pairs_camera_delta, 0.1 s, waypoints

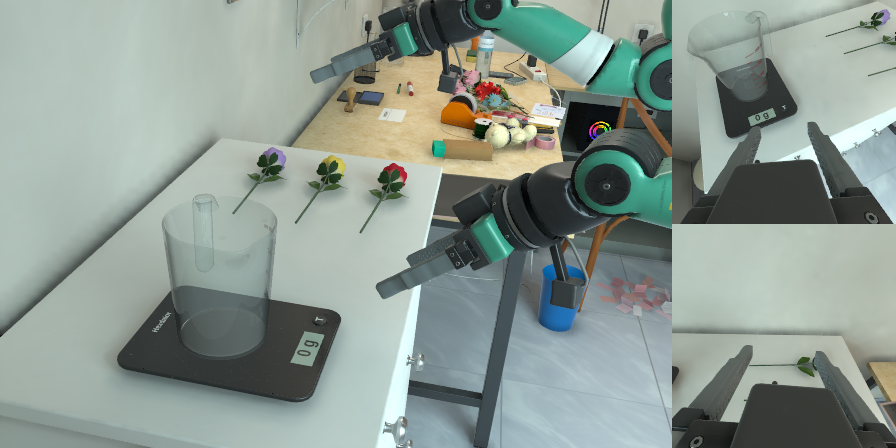R -8 -226 1015, -86 25 44, 32 -41 85, 80. L 73 52 741, -67 39 64, 52 -36 77, 60. Camera 500, 5 -89 -45

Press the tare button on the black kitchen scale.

done
